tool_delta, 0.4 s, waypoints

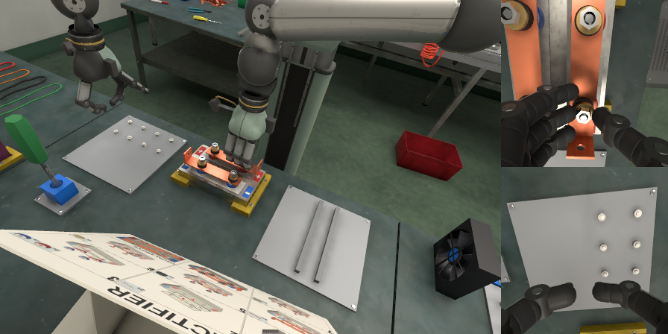R -298 391 536, 0 100 -1, 45 1 89, 13, tips 0 -16 129, 23 102 129, 0 14 130, -23 101 130. L 39 430 450, -1 100 2, 46 -1 89, 14, tips 0 16 145, 23 -14 147, 0 -15 147, -23 -15 146. Base. Camera 517, 9 72 69, 99 -12 0

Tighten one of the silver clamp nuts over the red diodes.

R499499500500500500499t500501499i500500500m500500500r500501499 L499499500500500498498t500499500i500508500m500501500r500508500 B500500500
